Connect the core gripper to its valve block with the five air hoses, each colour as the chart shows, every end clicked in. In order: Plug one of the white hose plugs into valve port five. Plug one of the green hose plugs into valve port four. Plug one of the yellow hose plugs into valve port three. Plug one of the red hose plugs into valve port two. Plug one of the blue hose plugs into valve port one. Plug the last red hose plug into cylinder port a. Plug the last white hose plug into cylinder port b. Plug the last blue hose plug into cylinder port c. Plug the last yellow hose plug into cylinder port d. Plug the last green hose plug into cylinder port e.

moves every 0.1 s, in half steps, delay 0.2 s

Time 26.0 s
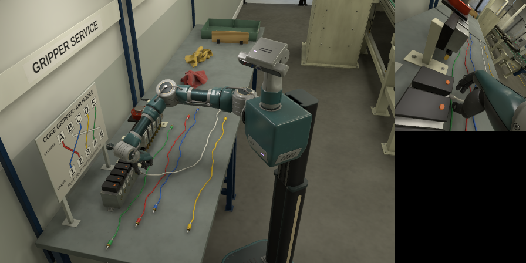C535 R429773562497600503544499590029t515525624i524569625m506569625r490540566l479539560e466688594

R543496432502450501500
R496502409502448501500
R467506396500450500500e476492416
R455506396497452501500e480494416
R452502397499452502500
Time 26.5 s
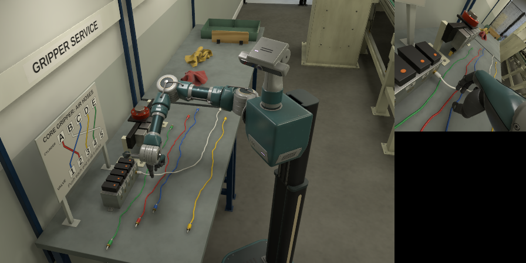C535 R442768548495600502500498600029t515525624i524569625m506569625r490540566l479539560e465685591

R452502397499452502500
R452506397499452502500
R450504396498452503500
R450504396498452503500
R450504396499452502500
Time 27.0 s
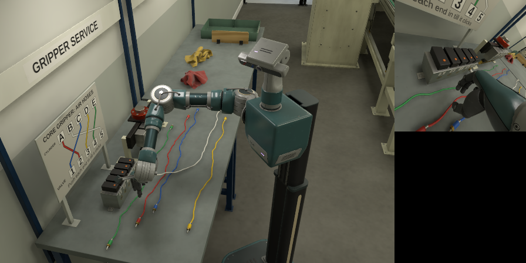C535 R428770520495600499457499590029t515525624i524569625m506569625r490540566l479539560e461684568

R450506396499452502500
R449504398498454503500
R451504406498456503500
R459504417498460503500
R471502439496472502500
